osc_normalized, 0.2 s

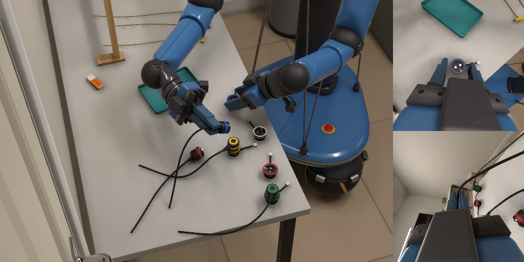R 757 56 144, 34 94 -7, 42 -22 -88, 8. L 547 8 27, 0 -73 -68, -100 0 0, 52. Camera 1650 583 1311, -56 -36 -75, -50 87 -4

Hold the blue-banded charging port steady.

[0.000, 0.000, 0.000, 0.000, 0.000, 0.000, 0.99, 0.001, -0.014, -0.034, 0.000, 0.000, 0.000, -0.10]
